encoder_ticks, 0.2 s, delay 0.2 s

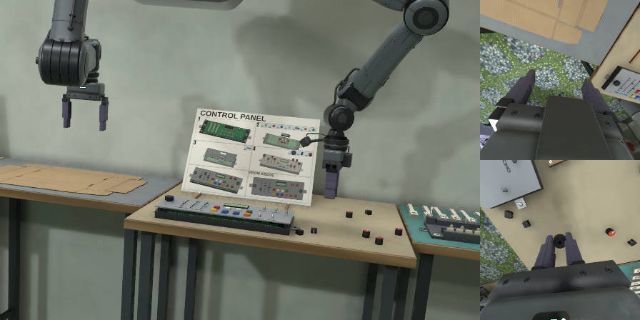R joints -6 73 -50 107 -38 -31 -157, 199 -412 94, 0 -1 -100, 97 -24 0, 23. L joints -29 -5 10 130 5 -100 -16, 253 299 215, 0 0 -100, 0 -100 0, 94. Torso joints 657. Base. Camera -1247 -235 401, 99 5 -16, 7 -99 8
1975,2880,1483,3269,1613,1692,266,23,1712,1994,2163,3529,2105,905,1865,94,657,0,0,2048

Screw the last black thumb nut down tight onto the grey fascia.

1963,2802,1416,3349,1648,1539,150,1,1713,1994,2163,3529,2105,906,1865,94,657,0,0,2048
